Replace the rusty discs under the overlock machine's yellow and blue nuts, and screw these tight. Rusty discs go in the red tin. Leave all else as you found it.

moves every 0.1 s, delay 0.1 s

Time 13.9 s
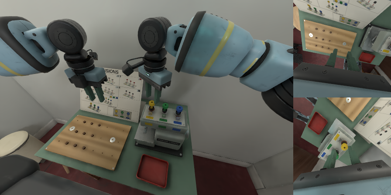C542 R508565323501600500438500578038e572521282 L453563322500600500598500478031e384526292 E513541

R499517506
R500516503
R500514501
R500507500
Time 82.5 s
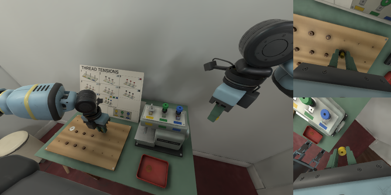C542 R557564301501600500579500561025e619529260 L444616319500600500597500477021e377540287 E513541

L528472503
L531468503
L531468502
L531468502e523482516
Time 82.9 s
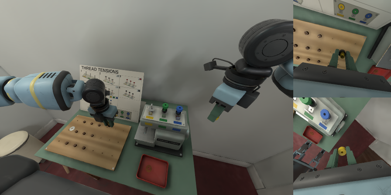C542 R557564301501600500579500561025e619529260 L456604321500600501597500477021e384535293 E513541

L532468503e526481515
L532467503e526483514
L532468502e526482512
L532467503
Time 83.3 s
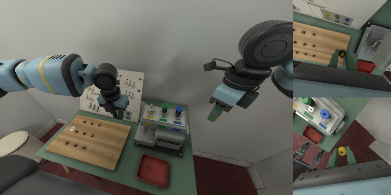C542 R557564301501600499579500561025e619530260 L470589322500600501597500477021e395528300 E513541

L532468503
L532468503
L532468502
L533470502
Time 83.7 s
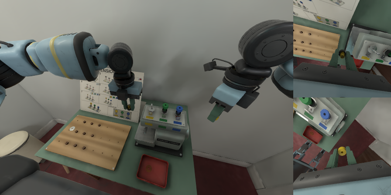C542 R557564301501600499579500561025e619529260 L485575323500600500597500477021e408520305 E513541

L535473503e534483504
L538483503e537487504
L537493503e535494504
L528501502
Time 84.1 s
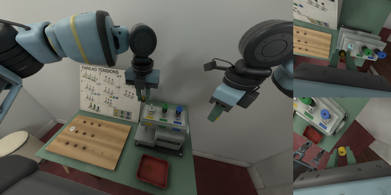C542 R557564301501600500579500561025e619529260 L501565324500600500597500477021e423514307 E513541

L518505502
L508509501
L502510500
L500507500
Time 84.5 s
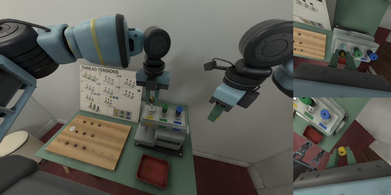C542 R557564301501600500579500561025e619529260 L507568324500600500597500477021e432514309 E513541

hold
hold
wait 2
L500503500
L500505500
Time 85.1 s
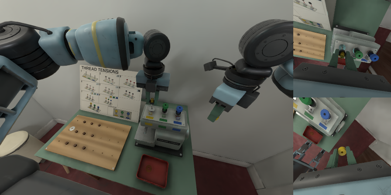C542 R557564301501600500579500561025e619529260 L507569324500600500597500477021e432515309 E513541

L500506500
L500506500
L500507500
L500508500
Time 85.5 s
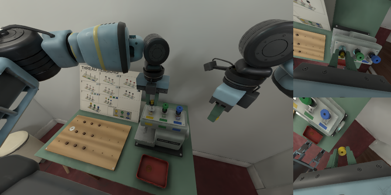C542 R557564301501600500579500561025e619529260 L507572325500600500597500477021e432517309 E513541

L500511500
L500513500
L500511500
L500508500
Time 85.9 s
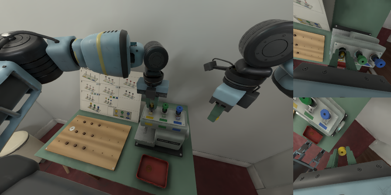C542 R557564301501600500579500561025e619529260 L507577325500600500597500477021e432519310 E513541

hold
hold
L500500500
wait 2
L500500500500500500510
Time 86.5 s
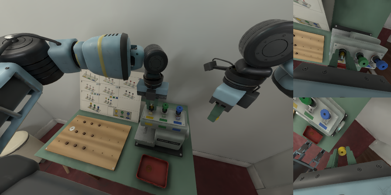C542 R557564301501600500579500561025e619529260 L507578325500600500597500477021e432520310 E513541

hold
hold
hold
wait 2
L500492500e500493498
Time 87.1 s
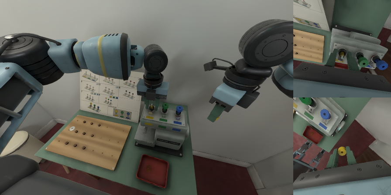C542 R557564301501600500579500561025e619529260 L507578325500600500597500477031e432520310 E513541

L500482500e499487496
L499475500
R498500501 L495474500
R490500505 L482480500
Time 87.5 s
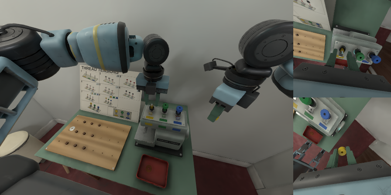C542 R557564301501600500579500561025e619529260 L507570325500600500597500477031e431516309 E513541

R480500510 L469488500
R467501516 L458493501
R457501520 L453496501e456501490
R452501523 L450498501e455502487
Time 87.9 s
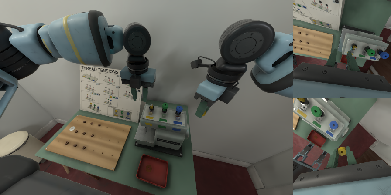C542 R547564306501600499579500561025e612529267 L492565325500600501597500477031e420514307 E513541

R451501524 L450498500e456505485
R452501523 L451497500e458506483
R452501523 L452497500e460507481
R454501522 L454498500e463508480
